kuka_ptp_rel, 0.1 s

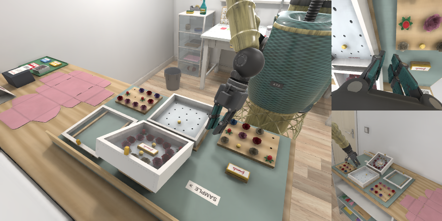R joints 152 12 30 118 -67 -39 83, 704 -71 92, 41 -9 -91, 19 98 -1, 20. Torso joints 458. Base. Camera 1130 94 528, -56 -53 -64, -67 74 -4

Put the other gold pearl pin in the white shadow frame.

PTP_REL {A1 -0.27, A2 -1.76, A3 1.34, A4 -0.55, A5 0.78, A6 -0.24, A7 1.28}
